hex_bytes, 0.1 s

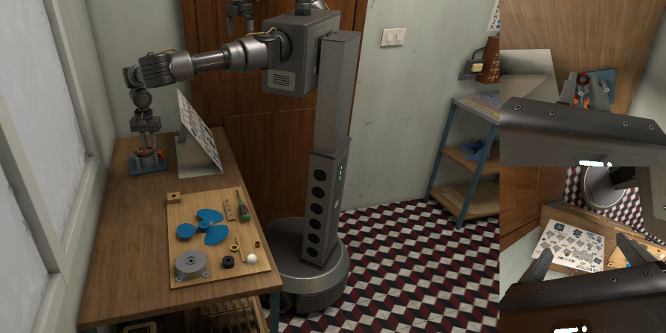R -45 308 1590, 1 100 0, 70 -1 -71, 110. L -417 677 1294, 0 100 0, -100 0 3, 22. Base. Camera 842, -1 52 86, 100 2 0

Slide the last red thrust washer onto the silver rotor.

80080080080080080000072487C780800800800D37800800800
